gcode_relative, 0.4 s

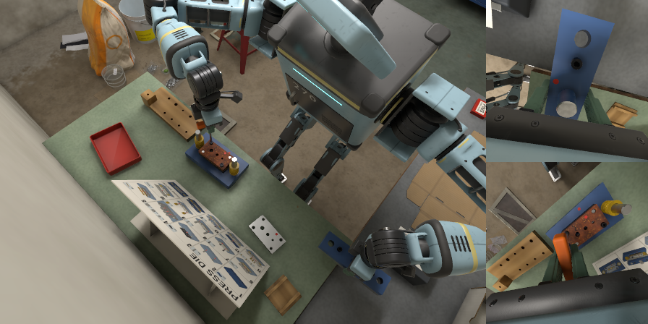R 388 -188 163, 0 -1 -100, 36 93 -1, 15. L 360 387 85, 1 0 -100, 99 11 1, 56. Base. Camera 690 226 938, -34 -29 -89, -72 70 4

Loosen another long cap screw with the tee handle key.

T1 G91 G1 X0.3 Y0.0 Z-5.1 A0.0 B0.0 C0.0 S0.5
T2 G91 G1 X0.0 Y0.0 Z0.0 A0.0 B0.0 C0.0 S45.9
